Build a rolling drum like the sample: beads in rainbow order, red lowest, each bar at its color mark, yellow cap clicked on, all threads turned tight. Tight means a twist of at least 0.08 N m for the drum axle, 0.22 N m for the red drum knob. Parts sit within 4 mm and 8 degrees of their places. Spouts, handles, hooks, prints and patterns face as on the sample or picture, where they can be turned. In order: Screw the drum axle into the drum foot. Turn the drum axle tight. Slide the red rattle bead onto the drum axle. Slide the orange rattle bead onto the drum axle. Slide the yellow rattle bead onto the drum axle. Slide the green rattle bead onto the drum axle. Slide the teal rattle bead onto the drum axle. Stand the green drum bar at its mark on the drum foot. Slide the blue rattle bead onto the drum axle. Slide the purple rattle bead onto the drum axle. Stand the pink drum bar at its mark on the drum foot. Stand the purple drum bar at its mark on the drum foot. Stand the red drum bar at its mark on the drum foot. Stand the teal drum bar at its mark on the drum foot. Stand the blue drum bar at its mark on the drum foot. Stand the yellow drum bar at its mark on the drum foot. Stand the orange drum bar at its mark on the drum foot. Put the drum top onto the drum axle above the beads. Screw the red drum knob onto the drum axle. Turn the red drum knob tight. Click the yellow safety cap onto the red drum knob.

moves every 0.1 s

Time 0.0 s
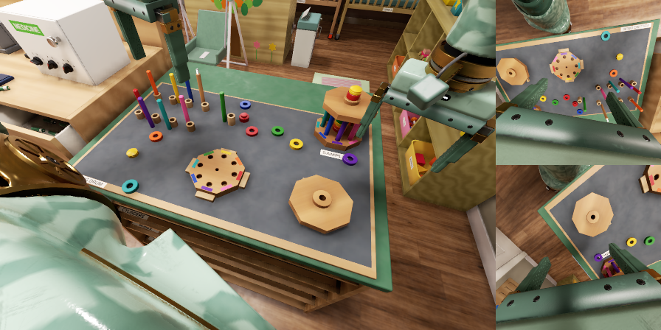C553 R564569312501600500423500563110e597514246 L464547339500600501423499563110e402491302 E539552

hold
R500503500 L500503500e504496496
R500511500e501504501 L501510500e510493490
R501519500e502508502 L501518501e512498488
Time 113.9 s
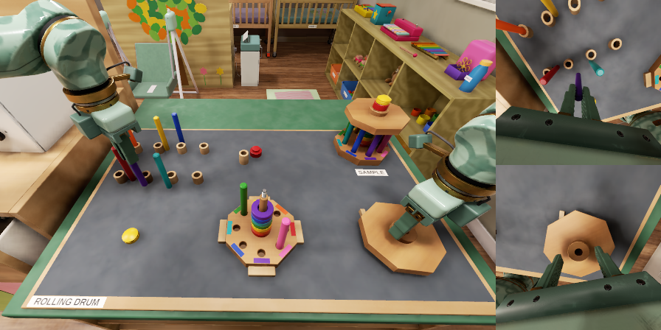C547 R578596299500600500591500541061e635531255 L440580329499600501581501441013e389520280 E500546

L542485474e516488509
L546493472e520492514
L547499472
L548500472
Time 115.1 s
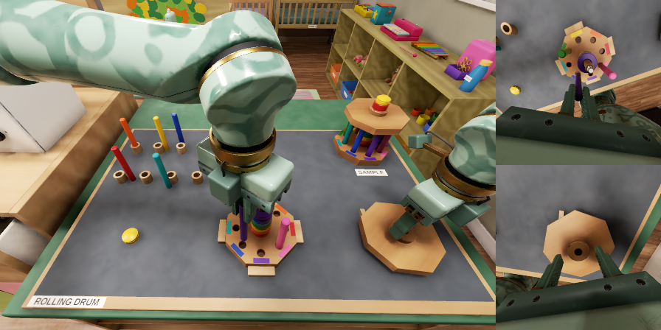C547 R577596299500600500591500541061e635531255 L502577294498600501581502441013e431515299 E500546

L521509488
L510509494
L503504497
hold
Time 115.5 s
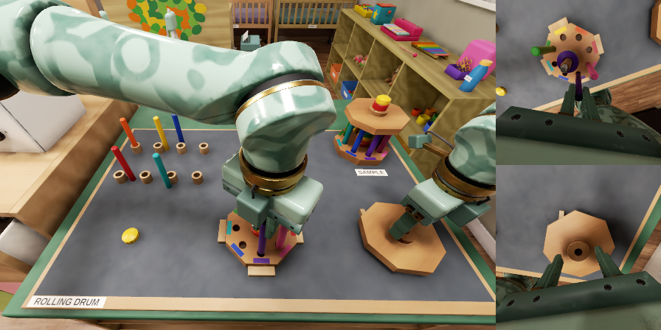C548 R577596299500600500591500541061e635531255 L508580291499600502581502441013e437517301 E500546

L500499500
hold
L500502500
L500506500
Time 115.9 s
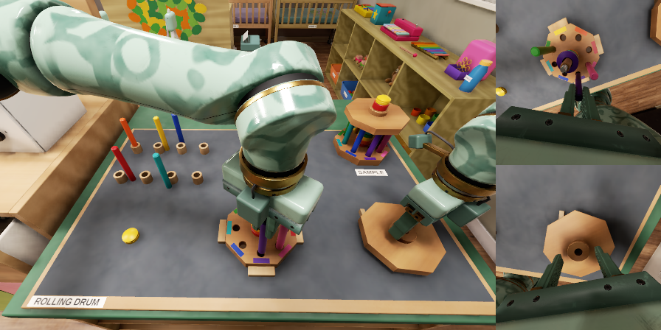C547 R577596299500600500591500541061e635531255 L508580291499600502581502441013e437518301 E500546

L500509499
L499509499
L499509500
L500510500
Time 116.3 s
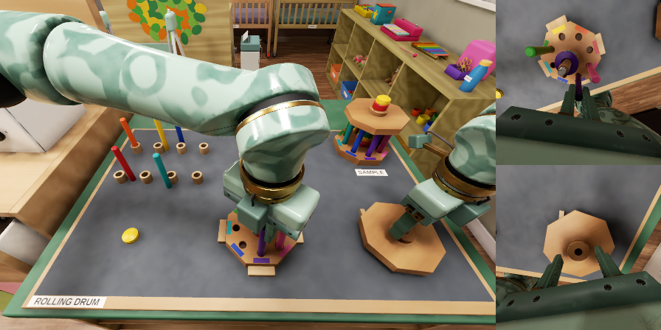C547 R577596299500600500591500541061e635531255 L508584291499600502581502441013e437520301 E500546

L500507499
L500503499
hold
hold
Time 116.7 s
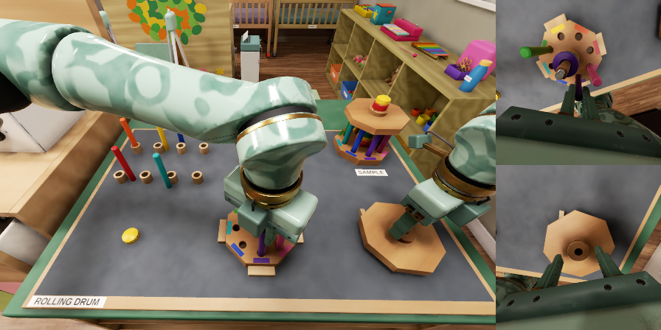C547 R577596299500600500591500541061e635531255 L508586291499600502581502441013e438521302 E500546

L500500500500500500517
hold
hold
hold
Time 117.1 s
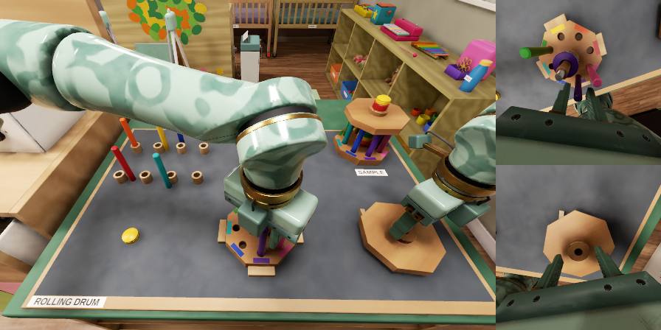C547 R577596299500600500591500541061e635531255 L508586291499600502581502441030e438521302 E500546

L500495499
L500486499
L495477502
L487471508500501500500
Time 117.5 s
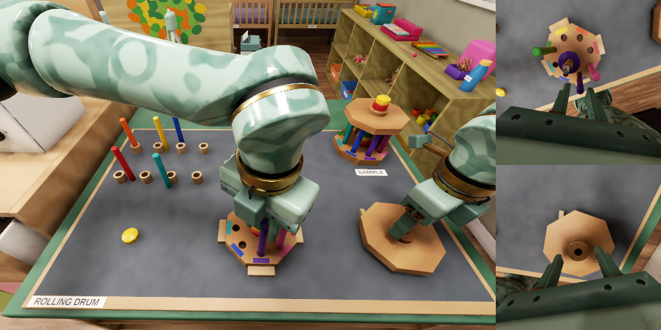C547 R577596299500600500591500541061e634531255 L506579292499600502581502441030e436518301 E500546

L476474514500502500500
L465483521500503500500
L458492525500503500500
L455496526500503500500
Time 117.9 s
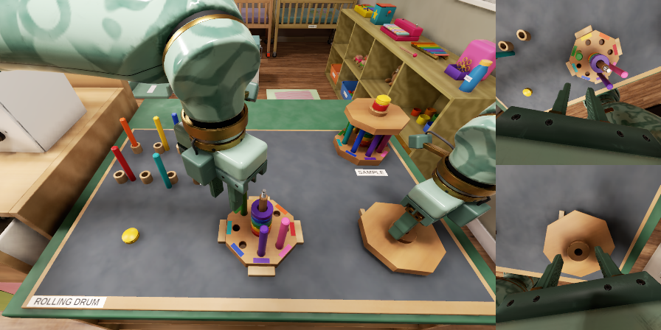C547 R577596299500600500591500541061e635531255 L490572301500600501578501437030e421513296 E500546

L455498526500504501500
L456499527500504501500
L456500527500503501500
L456500527501503500500
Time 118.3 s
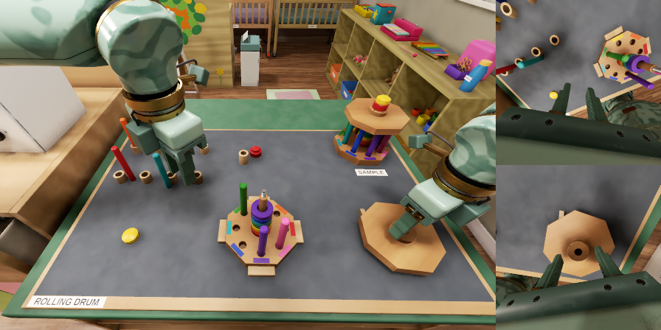C547 R577596299500600500591500541061e635531255 L473572312500600501575501434030e404514290 E500546

L456499527501503500500
L456500526500503501500
L456500526500503501500
L456500526500503501500
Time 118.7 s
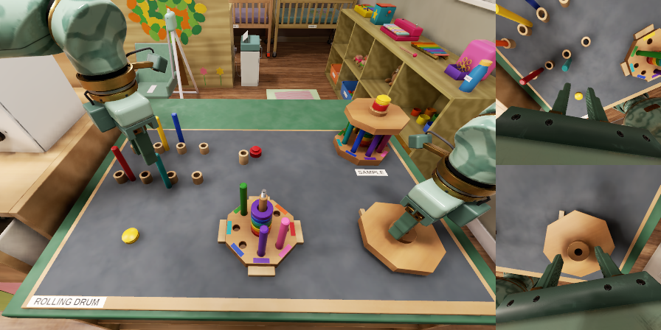C547 R577596299500600500591500541061e635531255 L451572325500600500571500430030e393515282 E500546

L457500526501503501500
L459502525501503501500
L462504523500503501500
L465507522500503500500
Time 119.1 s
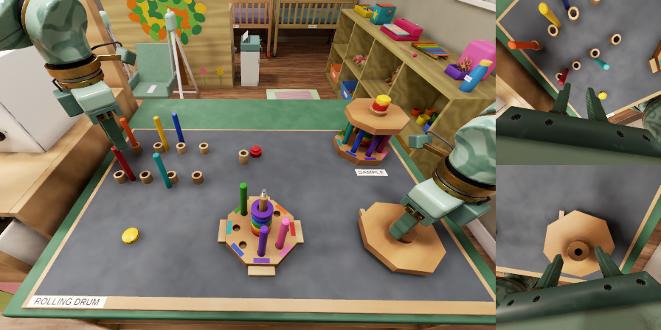C547 R577596299500600500591500541061e635531255 L433573335499600500568501426030e388517279 E500546

L474510517
L485513509501501501500
L494510504
L498505501
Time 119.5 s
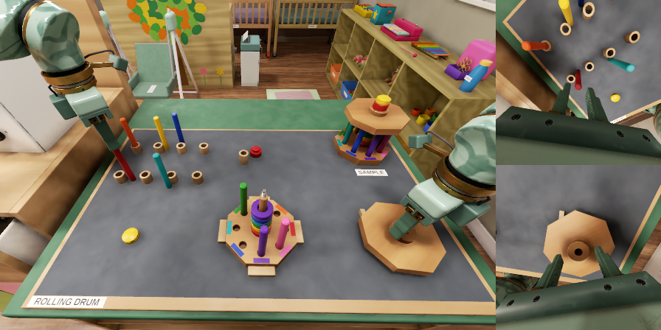C547 R577596299500600500591500541061e635531255 L427578339499600501566501425030e387520278 E500546

hold
hold
hold
L501505499
L500511499
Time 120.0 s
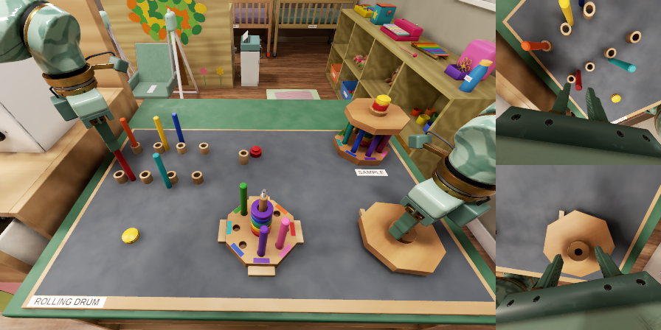C547 R577596299500600500591500541061e635531255 L427579339499600501566502425030e387520279 E500546

L500515500
L500517500
L500514499
L500508499
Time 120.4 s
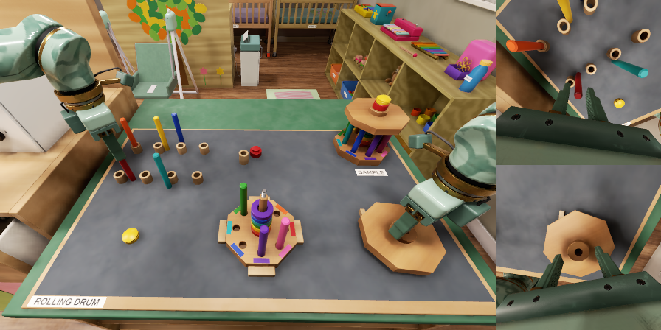C548 R577596299500600500591500541061e635531255 L427586339499600501566501425030e387524279 E500546

L500503500
hold
hold
hold
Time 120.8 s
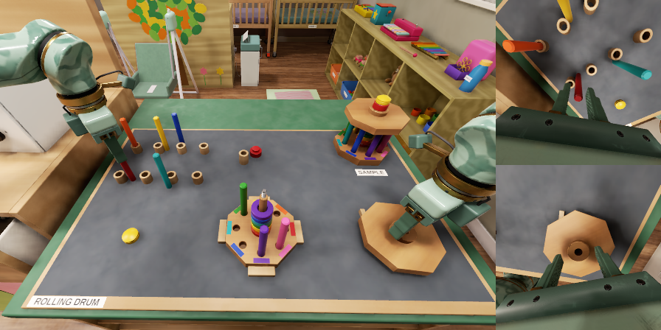C547 R577596299500600500591500541061e635531255 L427587339499600501566502425030e387524279 E500546

L500500499500500500470
hold
hold
hold
hold
